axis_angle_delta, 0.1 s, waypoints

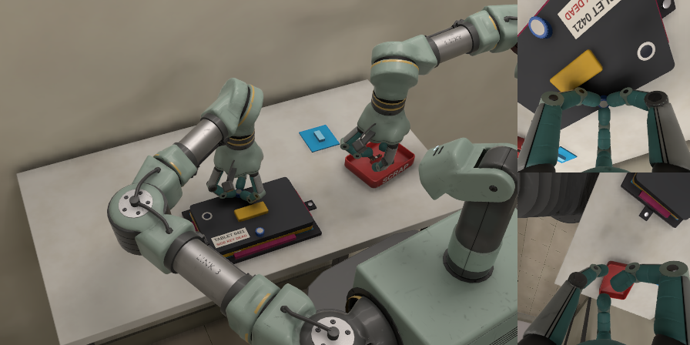R 371 -148 120, 0 0 -100, 99 -16 0, 9, tips 0 0 147, 17 9 108, -16 10 108. L 508 82 39, 0 1 -100, 24 97 1, 11, tips 0 14 131, 12 -7 132, -12 -6 132. Base. Camera -311 568 1081, 58 -38 -72, -53 -85 1

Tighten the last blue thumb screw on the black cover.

right position: 0.0 0.0 0.0; rotation: -0.76 0.65 0.04 0.1; gripper: 1.0; thumb: 0.0 0.0 0.0; index: -0.1 0.0 0.0; middle: 0.0 0.0 0.0
left position: 0.0 0.0 0.0; rotation: 0.00 0.01 -1.00 44.3; gripper: 0.0; thumb: 0.0 -0.7 -0.4; index: -1.1 0.8 -0.8; middle: 1.2 0.5 -0.8
base: 0.0 0.0 0.0
